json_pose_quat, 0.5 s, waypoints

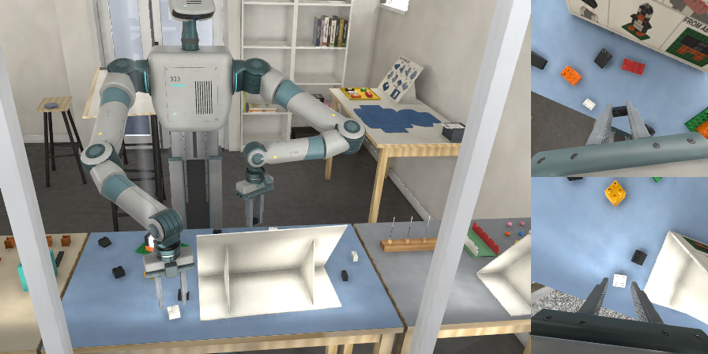R 745 -73 50, 0 1 -100, -20 98 1, 52. L 412 201 90, 0 0 -100, 52 -85 0, 31. Base. Camera 1714 17 934, -88 15 -45, 15 99 3
{"right": {"position": [0.745, -0.073, 0.050], "rotation": [0.001, -0.102, 0.995, 0.003], "gripper": 0.052}, "left": {"position": [0.412, 0.201, 0.090], "rotation": [0.002, -0.962, -0.271, -0.002], "gripper": 0.031}, "base": [0.000, 0.000, 0.000]}

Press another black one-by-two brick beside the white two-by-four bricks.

{"right": {"rotation": [0.001, -0.103, 0.995, 0.003]}, "left": {"position": [0.446, -0.005, 0.109], "rotation": [-0.002, -0.899, -0.438, -0.001], "gripper": 0.000}}
